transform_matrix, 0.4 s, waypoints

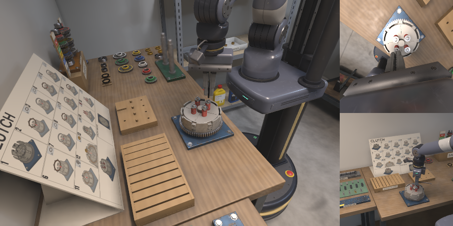R 394 185 1018, 0 0 -100, 85 -53 0, 4. Base. Camera 635 631 1344, -20 -75 -63, -95 31 -8
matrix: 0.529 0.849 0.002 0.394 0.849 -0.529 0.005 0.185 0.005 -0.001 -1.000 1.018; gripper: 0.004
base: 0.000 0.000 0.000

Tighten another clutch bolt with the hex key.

matrix: -0.410 0.912 0.001 0.393 0.912 0.410 0.002 0.186 0.002 0.002 -1.000 1.017; gripper: 0.000
